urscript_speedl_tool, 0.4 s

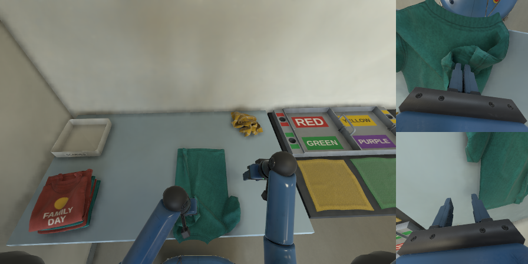R 219 686 337, -15 95 28, -99 -15 -4, 43. L -38 773 225, 14 98 11, -99 14 0, 7. Base. Head 0 50. Camera 819, 0 77 64, 100 0 0

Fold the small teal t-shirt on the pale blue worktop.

speedl(in_tool([0.054, -0.018, -0.018, -0.07, 0.05, 0.03]), a=5) # right
rq_move(140) # right
speedl(in_tool([0.007, -0.131, 0.020, -0.01, 0.00, 0.00]), a=5) # left
rq_move(235) # left
set_base([0.000, 0.000, 0.000])
set_head([0.00, 0.00])
